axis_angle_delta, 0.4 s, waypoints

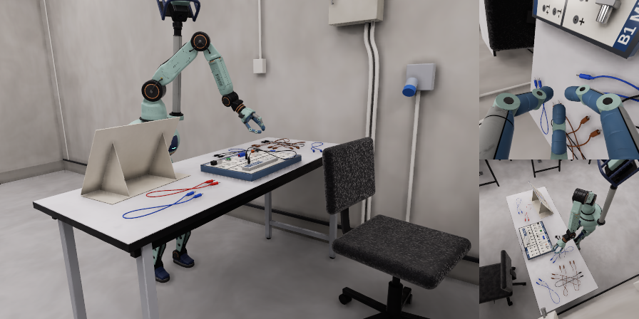R 483 321 892, 73 18 -66, -68 28 -68, 18, tips 0 -17 147, 15 8 147, -14 8 147. Base. Camera 1603 -1239 1174, -62 75 -23, 78 63 -3

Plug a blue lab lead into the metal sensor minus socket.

position: 0.4 0.8 -4.4; rotation: -0.57 -0.02 0.82 28.9; gripper: 1.8; index: 0.0 0.1 0.0; middle: 0.1 0.0 0.0
